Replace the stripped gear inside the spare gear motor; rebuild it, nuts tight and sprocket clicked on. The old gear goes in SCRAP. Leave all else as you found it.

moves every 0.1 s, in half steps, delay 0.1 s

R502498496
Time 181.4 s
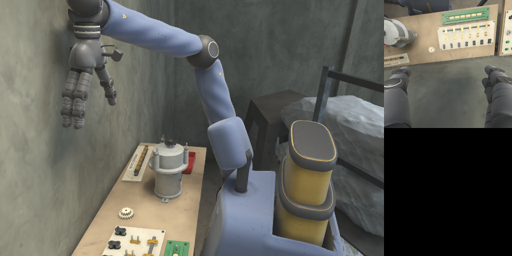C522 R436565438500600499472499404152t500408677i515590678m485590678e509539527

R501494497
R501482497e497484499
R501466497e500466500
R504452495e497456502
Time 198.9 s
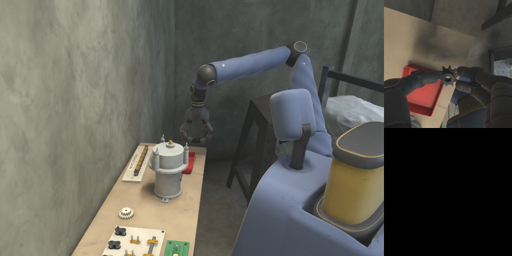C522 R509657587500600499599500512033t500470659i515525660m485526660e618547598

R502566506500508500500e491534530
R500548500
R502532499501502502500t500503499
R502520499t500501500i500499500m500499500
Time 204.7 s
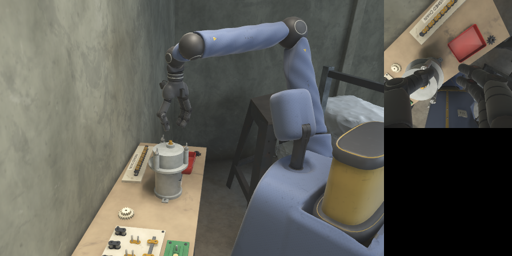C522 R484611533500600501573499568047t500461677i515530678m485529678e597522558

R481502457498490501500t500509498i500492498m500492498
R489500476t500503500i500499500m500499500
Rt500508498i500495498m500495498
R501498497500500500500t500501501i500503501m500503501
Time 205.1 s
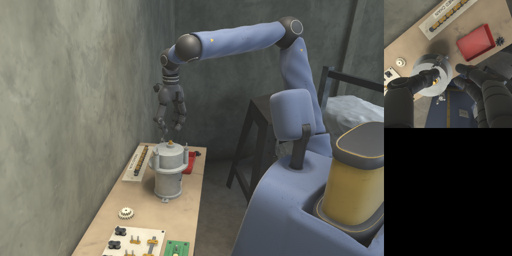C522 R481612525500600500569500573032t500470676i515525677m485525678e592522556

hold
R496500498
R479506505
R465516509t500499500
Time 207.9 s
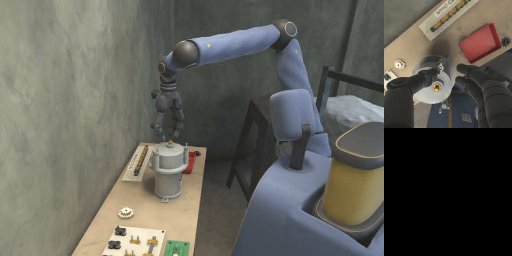C522 R480618524500600500569500573038t500467677i515527678m485527678e588524559

R525498526t500503500
R509500535t500504500
R488498532t500505499e498500497
R469498526t500505499e482498488
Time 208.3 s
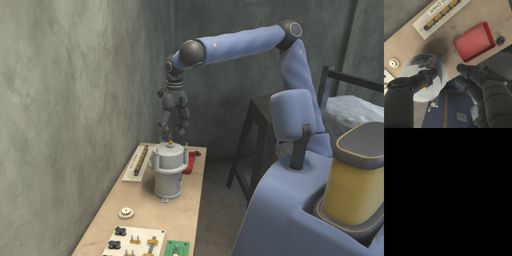C522 R484618530500600500568500573037t500468677i515527678m485527678e593525563

R459498511t500504499
R457498497
R465498480t500499500
R476498468
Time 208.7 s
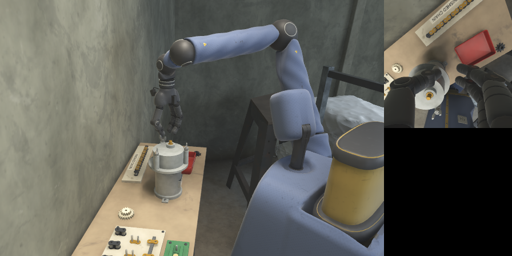C522 R476618532500600500568500573030t500475676i515527678m485527678e588524559

R496498462t500496501
R515498461
R532498469t500495502
R543498481t500495502
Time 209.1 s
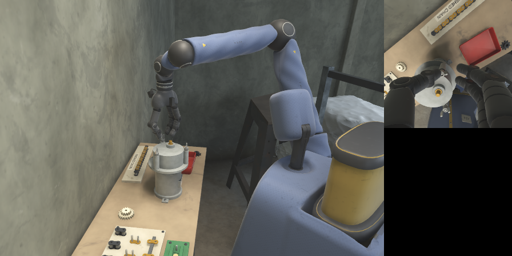C522 R476618525500600500569500573032t500473676i515527678m485527678e585524557

R543498500
R537498516
R522498529t500503499
R505498535t500504498
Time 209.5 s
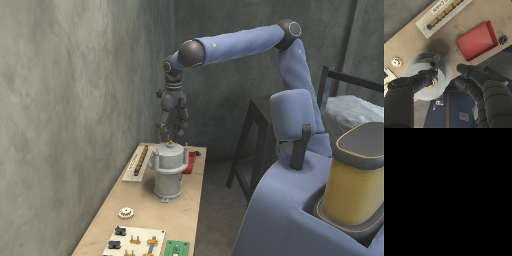C522 R484618526499600500568500573038t500466678i515527678m485527678e592524561

R482498531t500505498
R468498524
R460498508t500503499
R458498492
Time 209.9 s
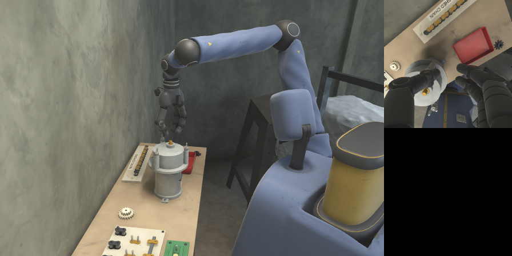C522 R480618532500600500568500573032t500473676i515527678m485527678e591525562

R467498476t500499501
R479498466t500497501
R500498461e494498492
R518502462t500495502e507498500
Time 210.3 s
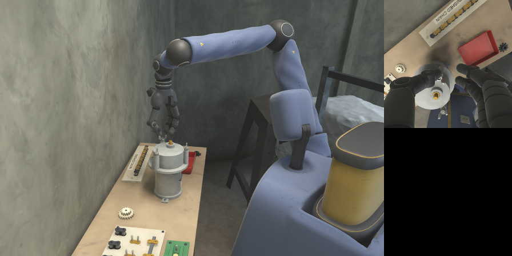C522 R474617528500600500569500573030t500475675i515527678m485527678e585525558

R531502472
R538504484t500496501
R532502498
R521500503t500501500i500499500m500499500
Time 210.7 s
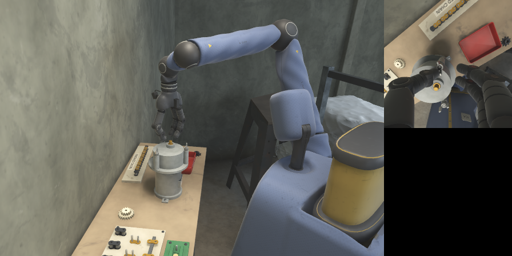C522 R480618523500600500569500573035t500469677i515527678m485527678e588524559

R498500489t500505499i500497499m500497499
R478498474t500509497i500495498m500494498
R478500474t500509497i500494498m500494498
Rt500501500i500500501m500500501
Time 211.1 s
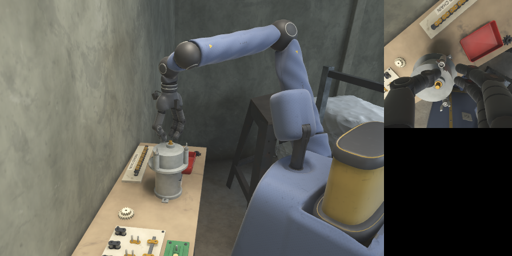C522 R479619521500600500568500573025t500476675i515524677m485523677e588524559

Rt500501500i500499500m500499500
Rt500498501i500502501m500501501
Rt500502500i500498500m500497500
Rt500502502i500497501m500497501
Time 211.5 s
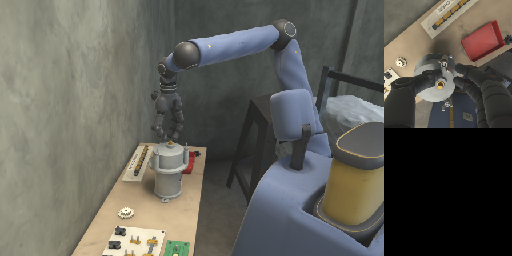C522 R479619521500600500569500573024t500477675i515523677m485523678e587525559

Rt500502501m500496500
Rt500503501i500496500m500495500
Rt500505500i500495500m500495500
Rt500505500i500495500m500495500
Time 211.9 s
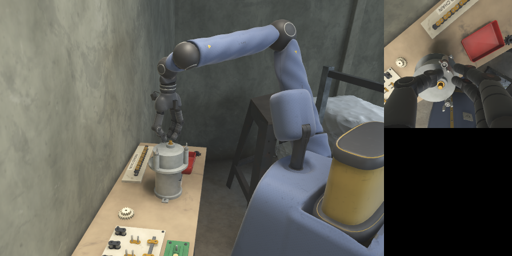C522 R479619521500600500569500573016t500480677i515520678m485518678e587525559

Rt500505500i500495500m500495500
Rt500505500i500495500m500495500
Rt500505500i500495500m500495500
Rt500505500i500495500m500495500
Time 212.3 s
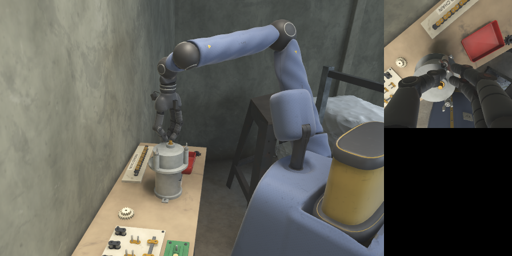C522 R479619521500600500569500573004t500486677i515514678m485512678e587525559

Rt500505500i500495500m500495500
R501498497500498500500t500501500i500498500m500499500
R500496500500484500500t500504499i500497499m500497499
R502496503500468500500t500506497i500495498m500496498
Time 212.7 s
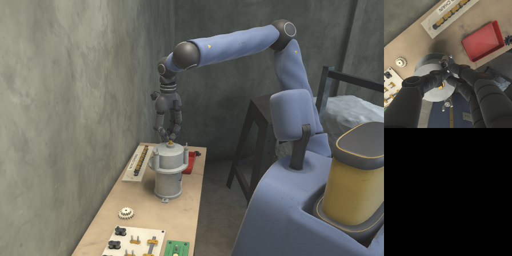C522 R479619521500600500567500574000t500490677i515510678m485508678e587525559

R502496503500462500500t500508496i500494497m500495497
R501498504500462500500t500507496i500493497m500495498
R501496504500462500500t500507497
R499494503500466500500i500493497m500496498
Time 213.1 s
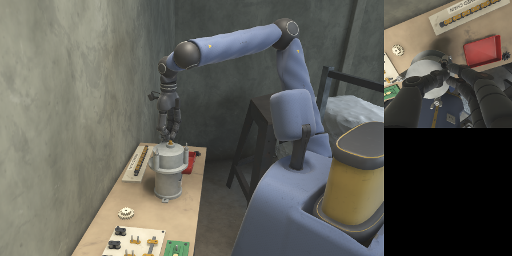C522 R479618522500600500548500588000t500492675i515509678m485505677e589523557

R500486500502480499500m500496498
R499482498
R499478496
R501478497
